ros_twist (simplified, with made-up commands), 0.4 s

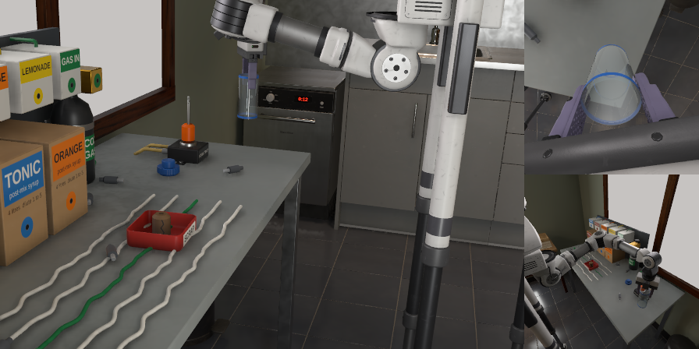R 620 -345 206, -1 0 -100, 42 -91 0, 55. Base. Camera 270 1542 547, 15 -94 -30, -98 -17 4

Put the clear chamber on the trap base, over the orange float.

twist: {linear: {x: 0.060, y: 0.039, z: 0.068}, angular: {x: 0.03, y: -0.02, z: 0.70}}
gripper: {position: 0.049}
cmd_vel: {linear: {x: 0.000, y: 0.000}, angular: {z: 0.000}}
